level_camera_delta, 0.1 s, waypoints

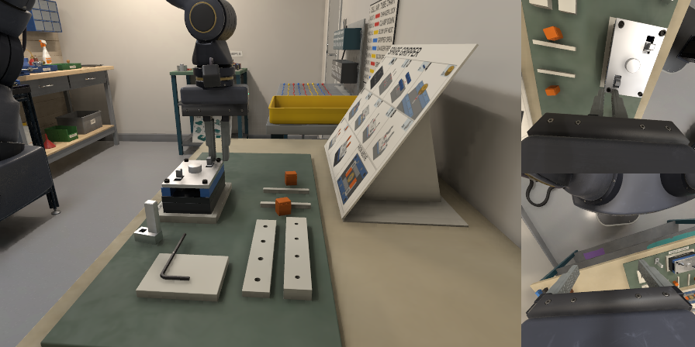R -372 -55 212, 0 100 0, 31 0 95, 110. L -78 182 582, 0 100 0, -100 0 1, 13. Base. Camera 266, 0 36 93, 100 1 0

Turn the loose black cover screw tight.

R500500500500500500500 L497500499500450500487 B500500500
